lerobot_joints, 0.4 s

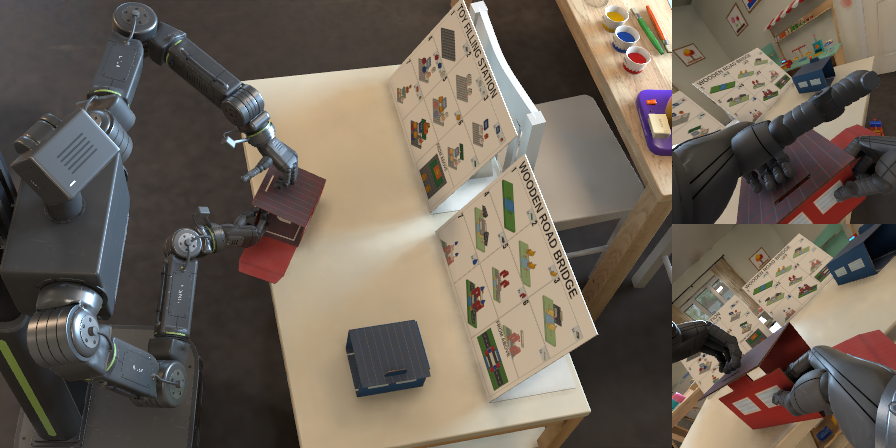R joints 23 -2 -81 102 -42 -64 156, 377 235 52, 38 91 -17, 90 -41 -17, 0, tips 13 36 104, 19 44 105, 5 44 105, -9 36 47, -18 35 43. L joints 111 91 -120 130 84 -39 19, 417 263 105, -1 -24 -97, -90 42 -10, 20, tips 103 -1 27, 17 -34 95, 4 -34 93, -9 -33 90, -22 -36 83. Torso joints 600. Base. Camera 437 -871 1680, 6 55 -83, 100 0 7
{"right_j1.pos": 23.2, "right_j2.pos": -1.6, "right_j3.pos": -81.0, "right_j4.pos": 102.4, "right_j5.pos": -41.8, "right_j6.pos": -64.3, "right_j7.pos": 155.9, "right_grip.pos": 0, "right_thumb_x.pos": 12.9, "right_thumb_y.pos": 35.9, "right_thumb_z.pos": 103.9, "right_index_x.pos": 18.6, "right_index_y.pos": 43.9, "right_index_z.pos": 105.0, "right_middle_x.pos": 5.2, "right_middle_y.pos": 44.1, "right_middle_z.pos": 105.3, "right_ring_x.pos": -8.7, "right_ring_y.pos": 35.9, "right_ring_z.pos": 47.0, "right_little_x.pos": -18.3, "right_little_y.pos": 34.9, "right_little_z.pos": 42.6, "left_j1.pos": 110.5, "left_j2.pos": 90.7, "left_j3.pos": -119.9, "left_j4.pos": 129.8, "left_j5.pos": 83.6, "left_j6.pos": -38.8, "left_j7.pos": 18.5, "left_grip.pos": 25, "left_thumb_x.pos": 102.7, "left_thumb_y.pos": -1.4, "left_thumb_z.pos": 26.7, "left_index_x.pos": 16.8, "left_index_y.pos": -33.6, "left_index_z.pos": 95.2, "left_middle_x.pos": 4.3, "left_middle_y.pos": -34.4, "left_middle_z.pos": 93.2, "left_ring_x.pos": -8.8, "left_ring_y.pos": -32.8, "left_ring_z.pos": 89.9, "left_little_x.pos": -22.1, "left_little_y.pos": -36.4, "left_little_z.pos": 83.2, "t1.pos": 599.7, "forward.pos": 0.0, "left.pos": 0.0, "turn_left.pos": 0.0}

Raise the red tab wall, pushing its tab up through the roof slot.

{"right_j1.pos": 23.1, "right_j2.pos": -1.7, "right_j3.pos": -81.1, "right_j4.pos": 102.2, "right_j5.pos": -42.0, "right_j6.pos": -64.3, "right_j7.pos": 156.0, "right_grip.pos": 0, "right_thumb_x.pos": 19.9, "right_thumb_y.pos": 72.9, "right_thumb_z.pos": 78.9, "right_index_x.pos": 15.7, "right_index_y.pos": 25.4, "right_index_z.pos": 94.9, "right_middle_x.pos": 3.1, "right_middle_y.pos": 21.6, "right_middle_z.pos": 89.5, "right_ring_x.pos": -9.0, "right_ring_y.pos": 35.3, "right_ring_z.pos": 46.8, "right_little_x.pos": -17.9, "right_little_y.pos": 34.9, "right_little_z.pos": 42.5, "left_j1.pos": 110.6, "left_j2.pos": 90.9, "left_j3.pos": -119.5, "left_j4.pos": 129.9, "left_j5.pos": 84.2, "left_j6.pos": -39.3, "left_j7.pos": 18.3, "left_grip.pos": 24, "left_thumb_x.pos": 102.7, "left_thumb_y.pos": -1.0, "left_thumb_z.pos": 26.2, "left_index_x.pos": 16.8, "left_index_y.pos": -31.2, "left_index_z.pos": 93.5, "left_middle_x.pos": 4.2, "left_middle_y.pos": -35.4, "left_middle_z.pos": 92.1, "left_ring_x.pos": -8.8, "left_ring_y.pos": -31.4, "left_ring_z.pos": 88.7, "left_little_x.pos": -17.5, "left_little_y.pos": -34.9, "left_little_z.pos": 82.2, "t1.pos": 599.3, "forward.pos": -0.1, "left.pos": 0.1, "turn_left.pos": 0.0}
